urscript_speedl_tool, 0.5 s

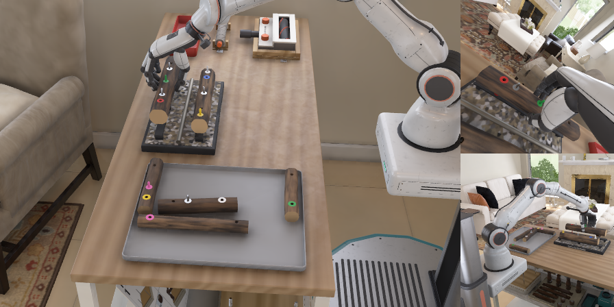R -185 956 1629, -7 100 1, -100 -7 5, 48, tips 22 32 176, 30 101 178, 6 102 178, -17 100 173, -40 100 156. Base. Camera 1072, 1 60 80, 100 -2 0

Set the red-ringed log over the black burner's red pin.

speedl(in_tool([0.000, -0.002, 0.023, 0.00, 0.00, 0.00]), a=5)
rq_move(193)
set_thumb([0.000, 0.000, 0.000])
set_index([0.000, 0.000, 0.000])
set_middle([0.000, 0.000, 0.000])
set_ring([0.000, 0.000, 0.000])
set_little([0.000, 0.000, 0.000])
set_base([0.000, 0.000, 0.000])
